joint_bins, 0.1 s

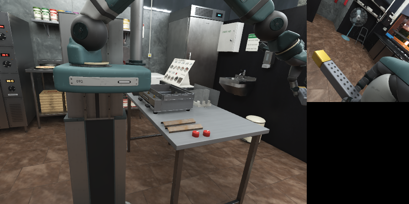R joints -66 39 91 2 10, 326 637 1113, -2 22 -98, 53 83 17, 8, tips 24 31 124, 15 62 125, 7 45 63. Torso joints 774. Base. Camera 682 60 1205, -92 26 -29, 25 97 6

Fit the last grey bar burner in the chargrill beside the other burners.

128 128 128 128 128 0 127 128 128 128 128 128 128 128 128 128 143 128 136
